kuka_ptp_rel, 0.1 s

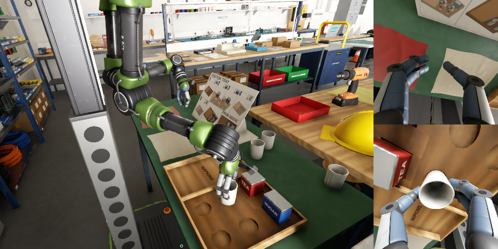R joints 60 -21 108 39 -89 85, 257 -393 64, 0 -1 -100, -84 -55 1, 49, tips 0 -33 145, 12 32 146, -12 33 146. L joints 15 -17 116 40 -99 92, 353 223 128, 0 0 -100, 18 -98 0, 27, tips 0 23 146, 12 -21 147, -12 -21 147. Torso joints 816. Base. Camera -44 -798 579, 33 82 -47, 92 -39 -4

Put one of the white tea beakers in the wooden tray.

R: GRIP(50.4)
R: SET_thumb({thumb_x 0.0, thumb_y -4.2, thumb_z 0.6})
R: SET_index({index_x 0.0, index_y 3.7, index_z 0.6})
R: SET_middle({middle_x 0.0, middle_y 4.2, middle_z 0.5})
L: GRIP(27.8)
